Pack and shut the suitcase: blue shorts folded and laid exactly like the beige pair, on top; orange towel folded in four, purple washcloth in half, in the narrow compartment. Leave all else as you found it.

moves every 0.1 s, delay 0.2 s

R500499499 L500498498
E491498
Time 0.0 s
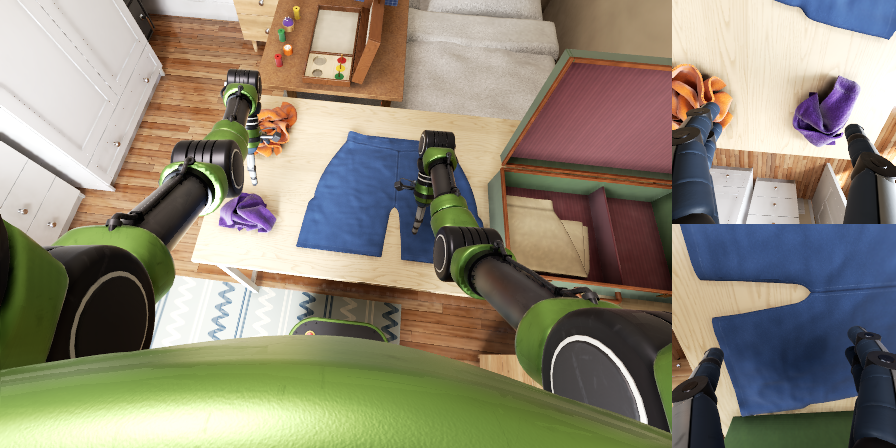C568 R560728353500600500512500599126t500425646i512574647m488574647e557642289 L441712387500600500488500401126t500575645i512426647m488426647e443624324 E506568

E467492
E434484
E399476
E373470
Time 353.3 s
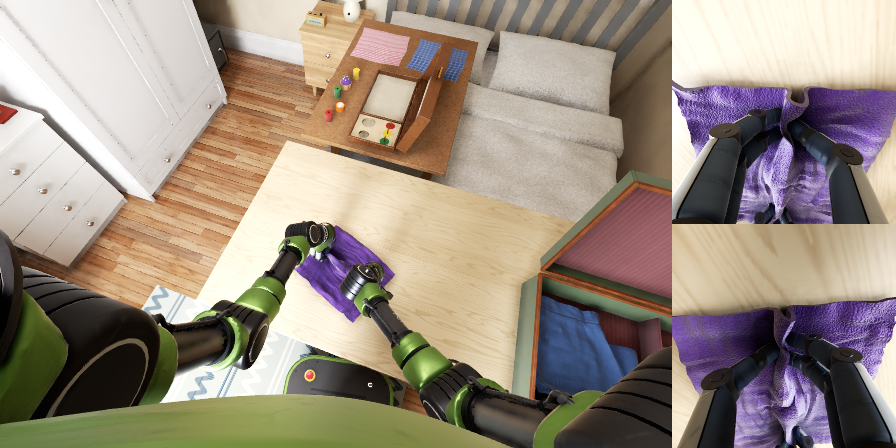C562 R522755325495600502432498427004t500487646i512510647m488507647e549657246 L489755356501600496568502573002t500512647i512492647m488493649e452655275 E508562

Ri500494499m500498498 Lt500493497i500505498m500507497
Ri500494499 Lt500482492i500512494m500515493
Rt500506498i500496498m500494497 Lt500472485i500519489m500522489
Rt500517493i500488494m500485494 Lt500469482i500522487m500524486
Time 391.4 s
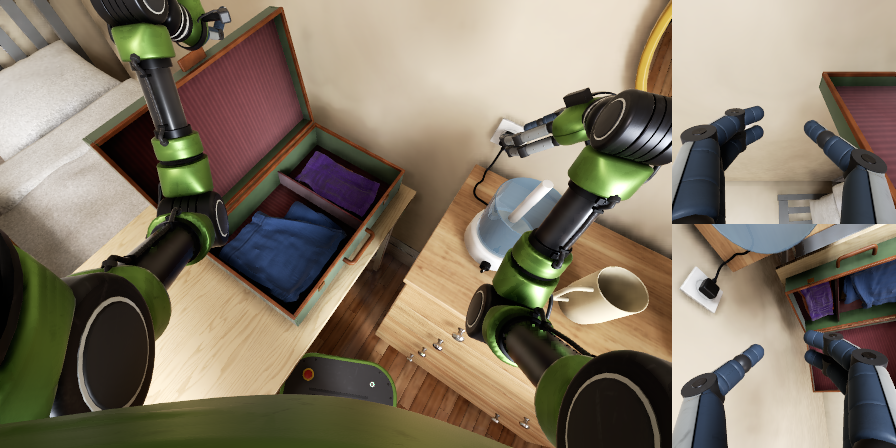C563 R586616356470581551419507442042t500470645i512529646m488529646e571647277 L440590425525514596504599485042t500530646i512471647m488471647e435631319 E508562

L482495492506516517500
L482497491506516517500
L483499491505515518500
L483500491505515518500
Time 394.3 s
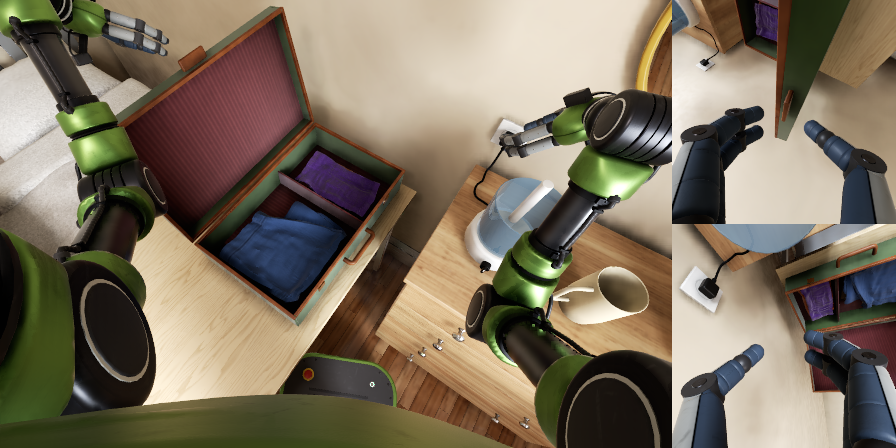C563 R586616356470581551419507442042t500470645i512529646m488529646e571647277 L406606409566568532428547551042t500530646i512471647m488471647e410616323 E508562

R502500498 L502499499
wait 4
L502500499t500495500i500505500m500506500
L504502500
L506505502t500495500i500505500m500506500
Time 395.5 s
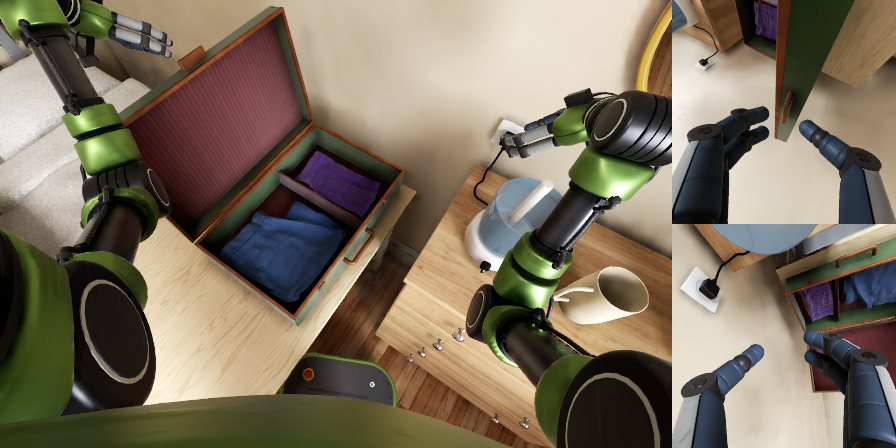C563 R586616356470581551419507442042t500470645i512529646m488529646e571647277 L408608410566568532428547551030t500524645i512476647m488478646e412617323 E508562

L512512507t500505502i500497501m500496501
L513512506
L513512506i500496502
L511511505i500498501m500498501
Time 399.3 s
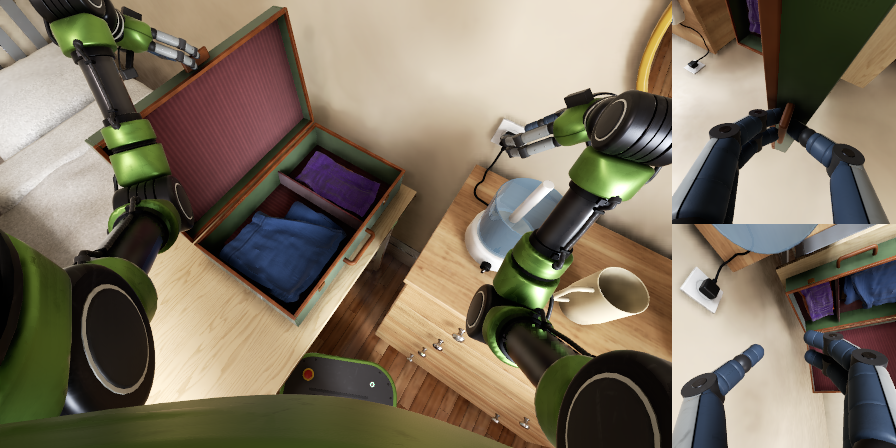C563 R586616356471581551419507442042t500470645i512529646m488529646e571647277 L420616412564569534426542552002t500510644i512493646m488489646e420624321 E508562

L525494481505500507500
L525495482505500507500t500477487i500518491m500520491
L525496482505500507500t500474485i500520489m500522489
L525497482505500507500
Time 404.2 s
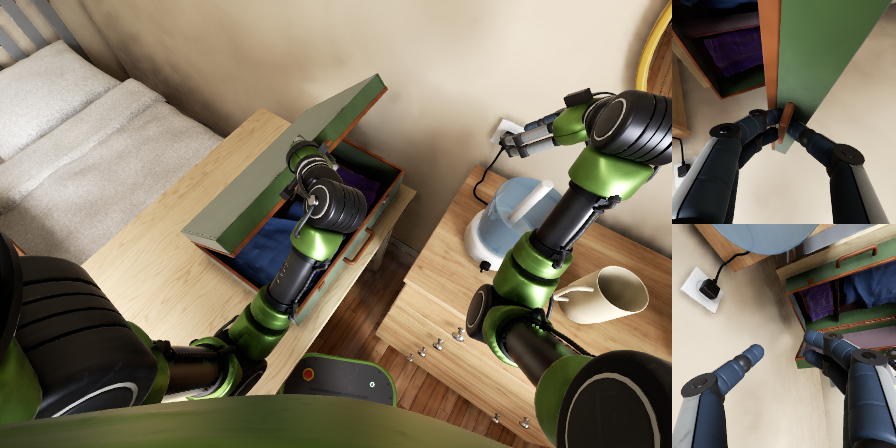C563 R586616357470581551419507442042t500470645i512529646m488529646e571647278 L490638363506567574429450550002t500510644i512493646m488489646e450657260 E508562

L519520488505500507500
L518521489505500507500
L518521489505501507500
L517522489505501506500
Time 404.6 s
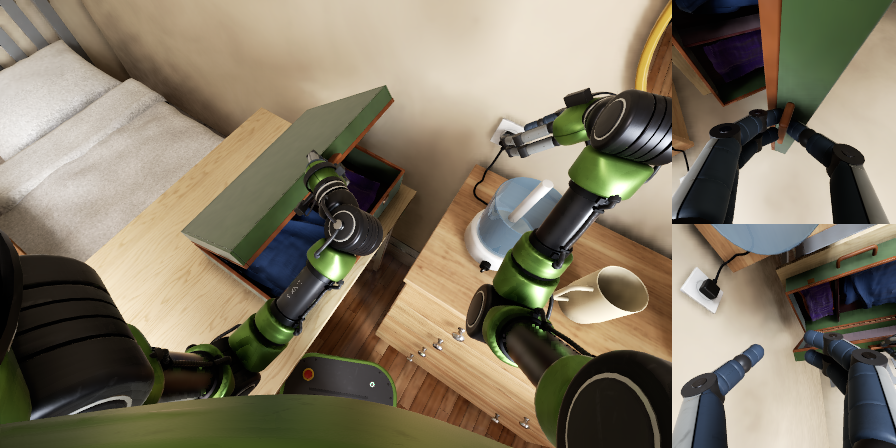C562 R586616357470581551419507442042t500470645i512529646m488529646e571647278 L495644359500562578434442547002t500510644i512493646m488489646e448658257 E508562

L517523490505500506500
L517523490505500506500
L516523491505500507500
L515524491505500507500
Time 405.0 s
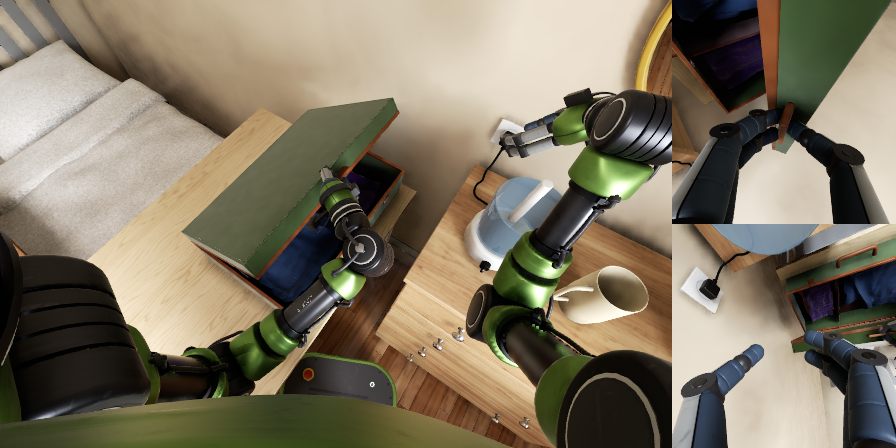C562 R586616357470581551419507442042t500470645i512529646m488529646e571647278 L500652356496558582439434544002t500510644i512493646m488489646e446658255 E508562

L515524492505500507500
L514525492505500506500
L514525492505500506500
L513525493505500507500
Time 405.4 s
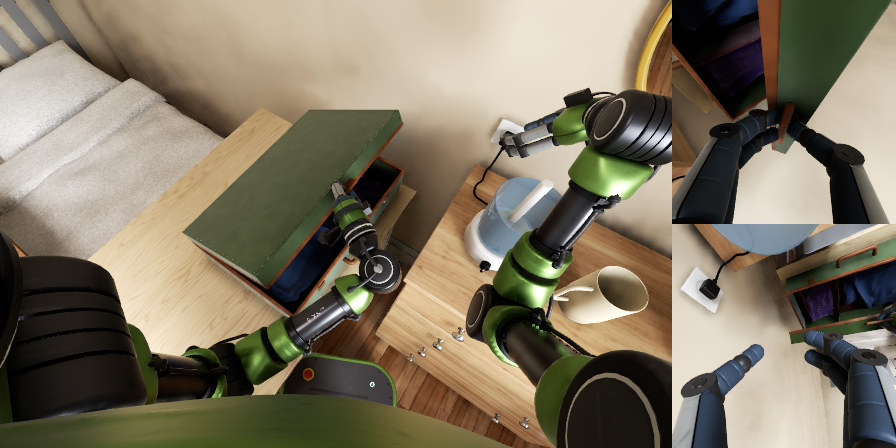C562 R586616357470581551419507442042t500470645i512529646m488529646e571647278 L505660353491552585445426539002t500510644i512493646m488489646e446658255 E508562

L513526493505500507500
L512526494505500507500
L511527494505501506500
L511527495505501506500i500518491
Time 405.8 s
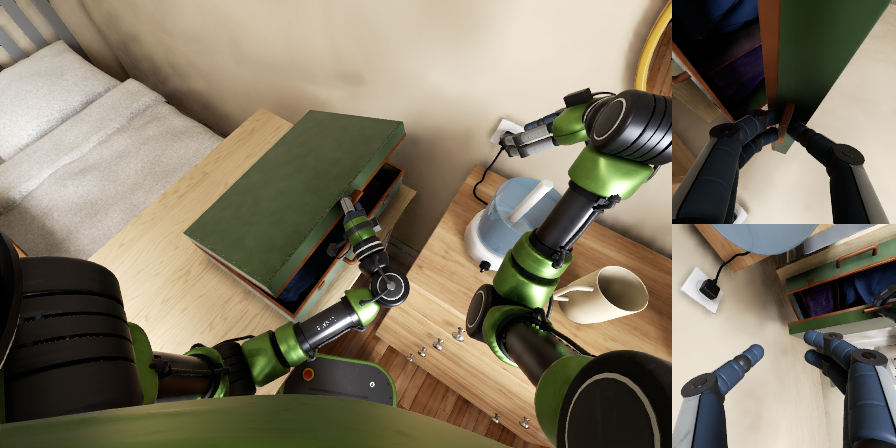C562 R586616357470581551419507442042t500470645i512529646m488529646e571647278 L508668350487546588451420535002t500510644i512493646m488489646e448658256 E508562

L510527495505500507500
L510527496505500507500
L509527496505500507500
L508528497505500506500
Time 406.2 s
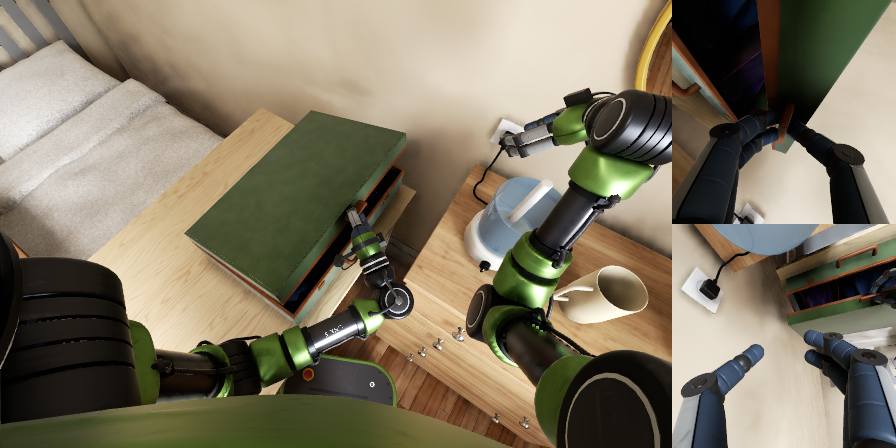C562 R586616357470581551419507442042t500470645i512529646m488529646e571647278 L511678348484539590458414530002t500510644i512493646m488489646e450658257 E508562

L508528497505500506500
L507528498505500506500
L506526498504500506500
L505524499504500506500
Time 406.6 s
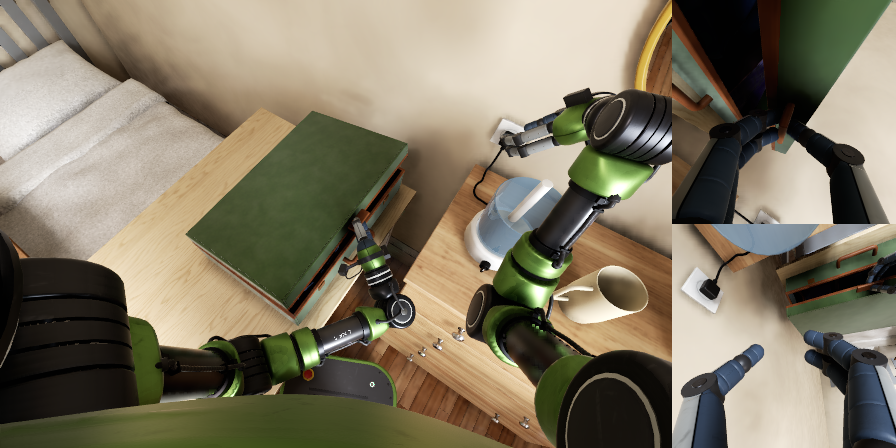C562 R586616357470581551419507442042t500470645i512529646m488529646e571647278 L513687346480532593465409524002t500510644i512493646m488489646e455657259 E508562

L504521500503500505500
L504519500503500504500
L503515500503500503500
L503512501503500503500
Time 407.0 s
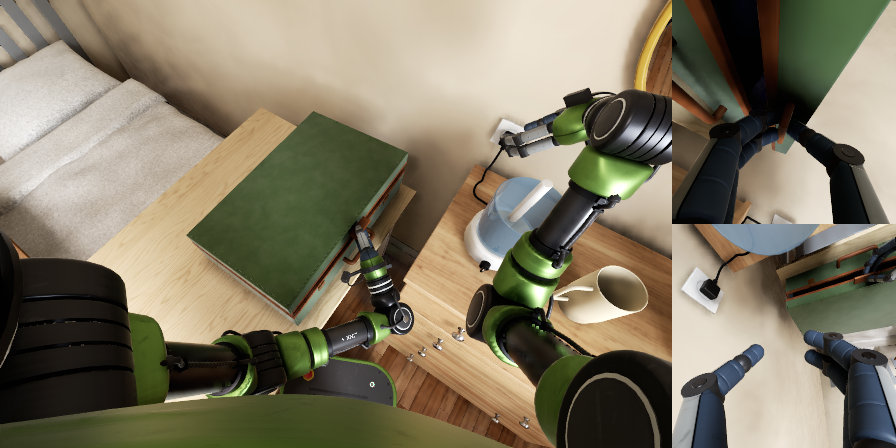C562 R586616357470581551419507442042t500470645i512529646m488529646e571647278 L515695345478526594472406520002t500510644i512493646m488489646e462656261 E508562

L502509501
L502507501501500501500
hold
hold
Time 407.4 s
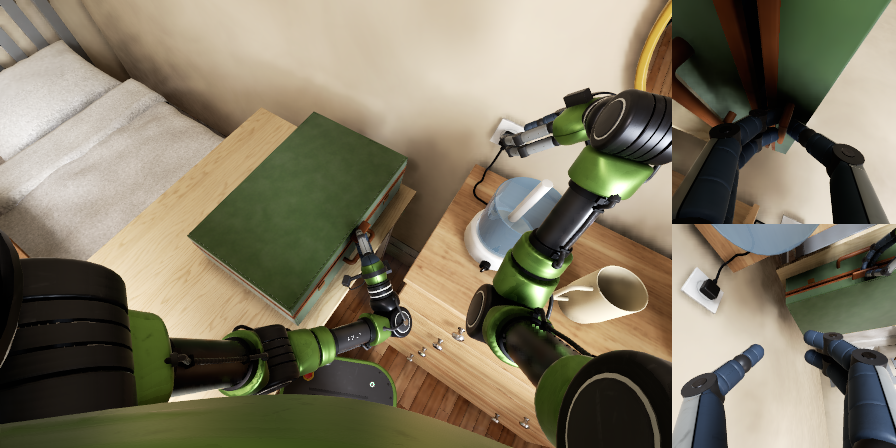C562 R586616357470581551419507442042t500470645i512529646m488529646e571647278 L515700345477522595476404517002t500510644i512493646m488489646e467655263 E508562

hold
L501499502500500500500m500525486
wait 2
L501500502
hold
L501501502501500500500
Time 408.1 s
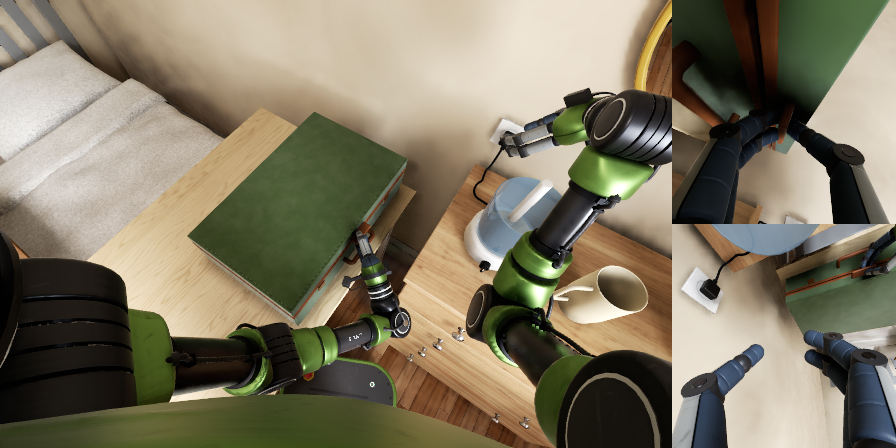C562 R586616357470581551419507442042t500470645i512529646m488529646e571647278 L515702345477522595478404517002t500510644i512493646m488489646e468654264 E508562

L501501502
L502502502
L501502502
L501502501501500500500
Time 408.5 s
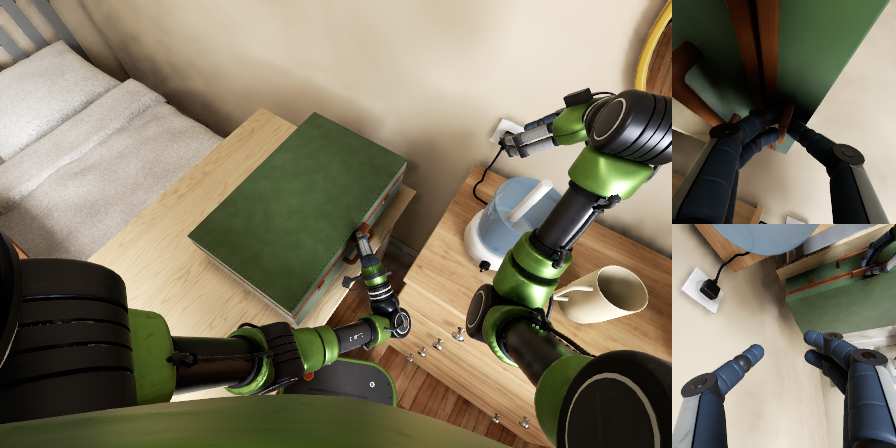C562 R586616357470581551419507442042t500470645i512529646m488529646e571647278 L515702345477521595478404516002t500510644i512493646m488489646e469654264 E508562

L501502501
hold
Li500517492
hold
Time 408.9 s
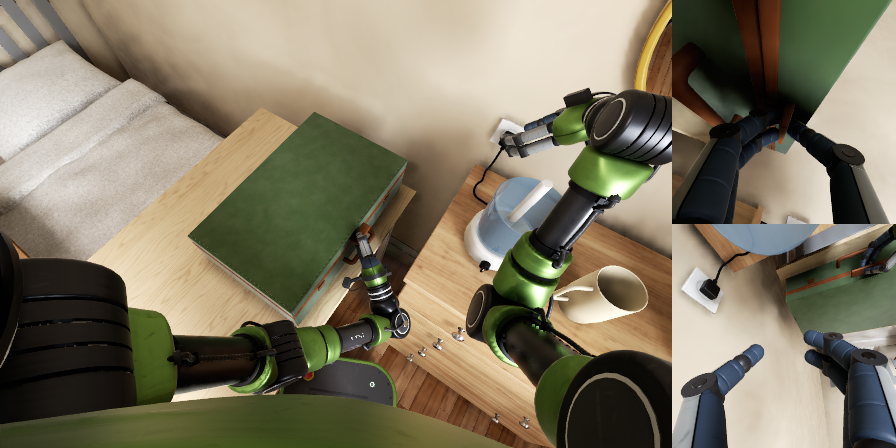C562 R586616357470581551419507442042t500470645i512529646m488529646e571647278 L515703345477520595478404515002t500510644i512493646m488489646e471654265 E508562

L501501502
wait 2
L501500502t500486493i500508496m500513494
Lt500500501i500501500m500501500
L501499502t500501500i500498500m500499500
Lt500502500i500497500m500497500
L501498501t500503500i500496500m500496500
Lt500508500i500489500m500492500
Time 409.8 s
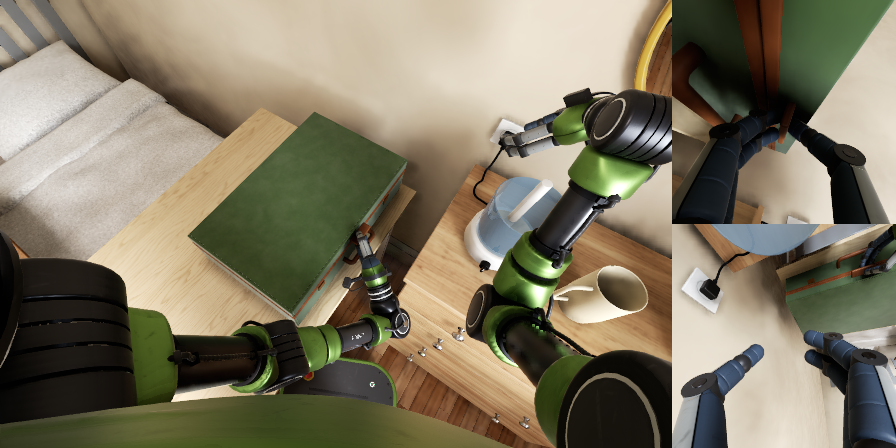C562 R586616357470581551419507442042t500470645i512529646m488529646e571647278 L516703345477520595478403515005t500512645i512492646m488488646e471653265 E508562

L499498497t500513500i500485500m500487500
L499498495m500491500
L500498493500500500500t500506500
L501498491
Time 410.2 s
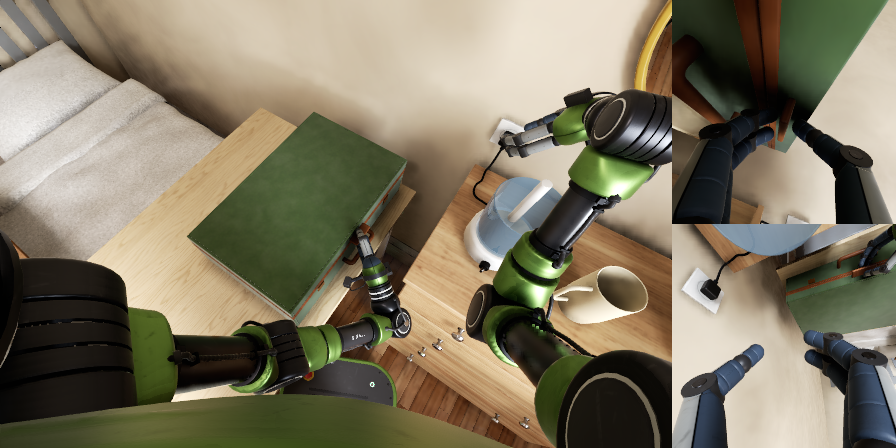C563 R586617357470581551419507442042t500470645i512529646m488529646e571647277 L516703345477520595478404515021t500520645i512483646m488480646e470653264 E508562

L502498487
L503497483
L504495478
L504492475
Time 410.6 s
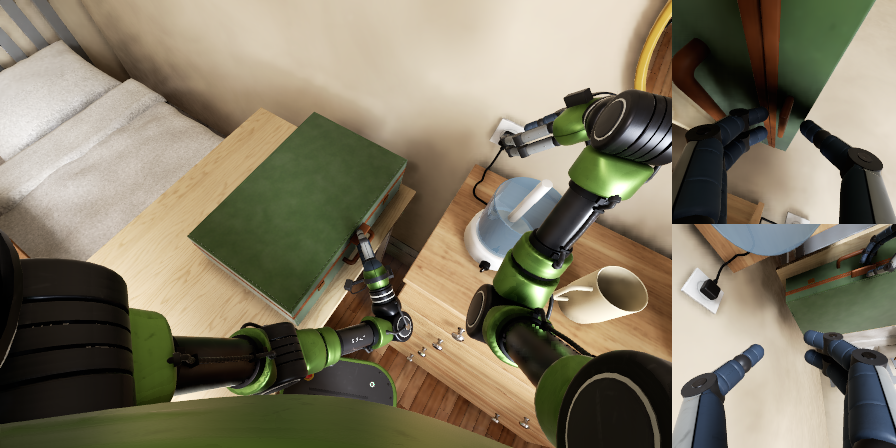C562 R586617357470581551419507442042t500470645i512529646m488529646e571647278 L517702342477520595478404515033t500526645i512475646m488475646e470654263 E508562

L505488473499500499500
L504485474498500497500
L503481476498500496500
L502478478498500496500
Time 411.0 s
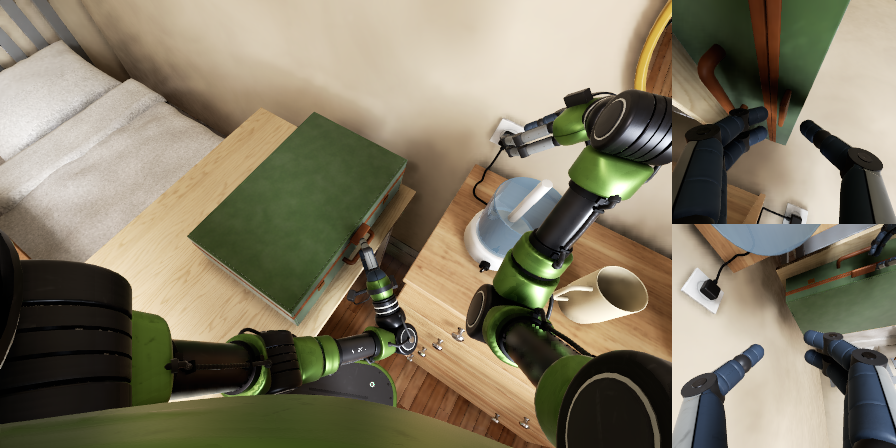C562 R586617357470581551419507442042t500470645i512529646m488529646e571647278 L518700335477521595478404516033t500526645i512475646m488475646e467655260 E508562

L501476480498500496500
L499475482497500496500
L497474484497500496500
L496473485497500496500
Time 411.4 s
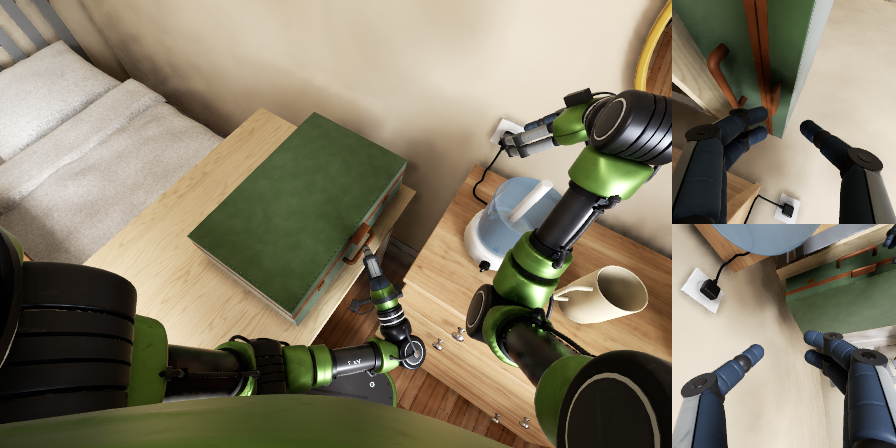C562 R586617357470581551419507442042t500470645i512529646m488529646e571647278 L519694328478524595475405518033t500526645i512475646m488475646e461656257 E508562

L496472486498500496500
L496472486498500496500
L496471487498500496500
L495471488497500495500
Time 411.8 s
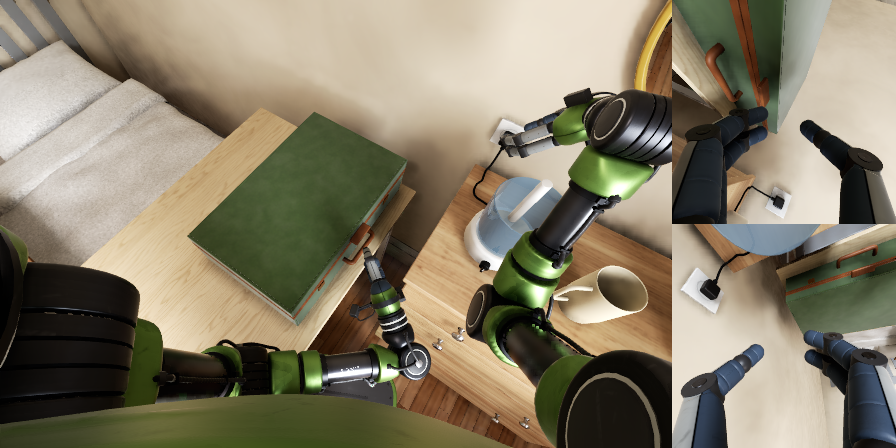C562 R586617357470581551419507442042t500470645i512529646m488529646e571647278 L519685322479529593470407522033t500526645i512475646m488475646e454657255 E508562

L496474491
L495478493498500497500
L497482495499500498500
L497486496499500498500
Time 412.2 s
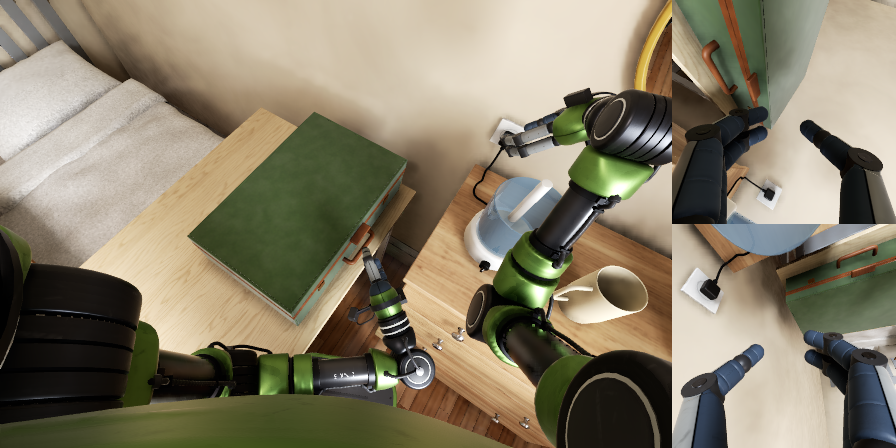C562 R586617357470581551419507442042t500470645i512529646m488529646e571647278 L518675318481534592465410526033t500526645i512475646m488475646e449658255 E508562

L498492497
hold
hold
L499499499
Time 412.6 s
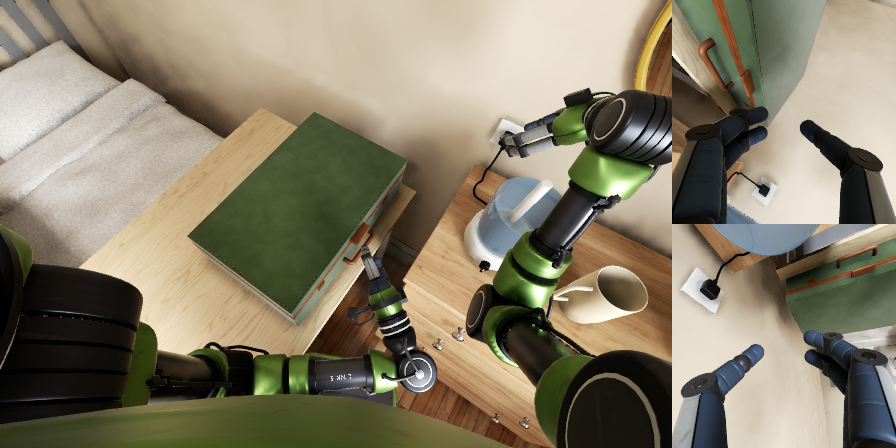C562 R586617357470581551419507442042t500470645i512529646m488529646e571647278 L517670317482536592463411527033t500526645i512475646m488475646e448658254 E508562

hold
hold
hold
hold
L498500499
L497500499
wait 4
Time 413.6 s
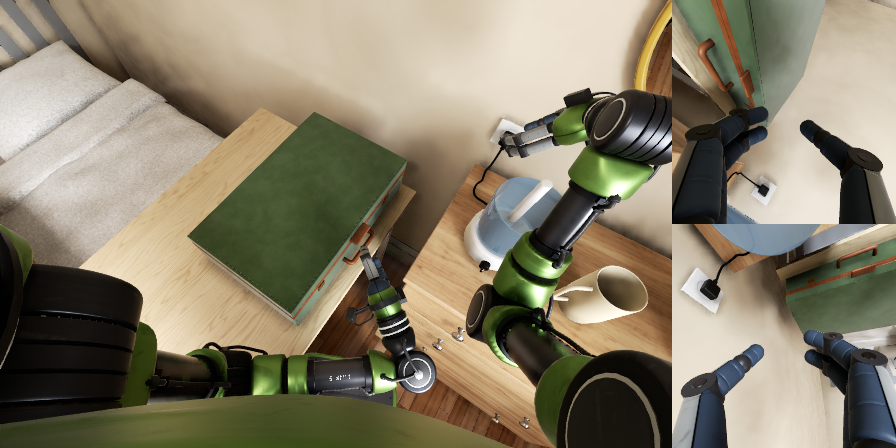C562 R586617357470581551419507442042t500470645i512529646m488529646e571647278 L516670317482535592463411527033t500526645i512475646m488475646e447658254 E508562

hold
hold
hold
hold
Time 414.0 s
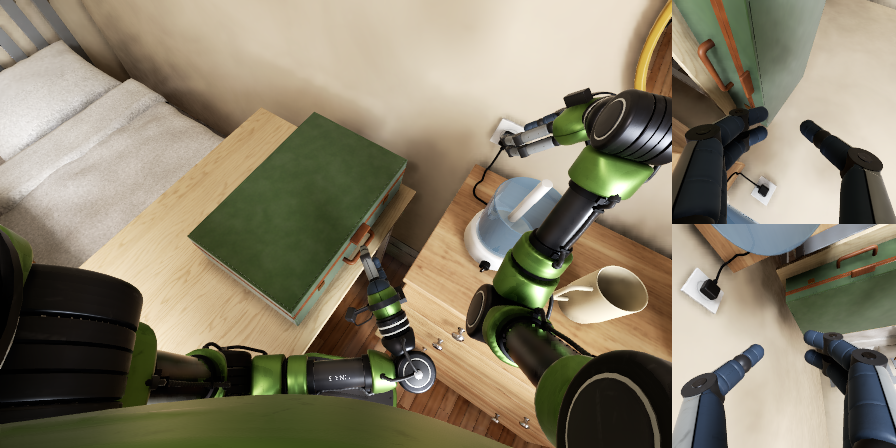C562 R586617357470581551419507442042t500470645i512529646m488529646e571647278 L516670317482535592463411527033t500526645i512475646m488475646e447658254 E508562

hold
hold
hold
hold
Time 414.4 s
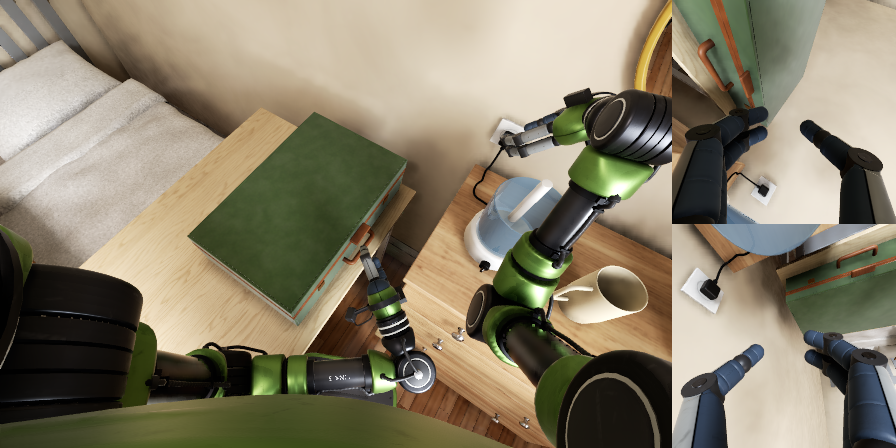C562 R586617357470581551419507442042t500470645i512529646m488529646e571647278 L516670317482535592463411527033t500526645i512475646m488475646e447658254 E508562

done
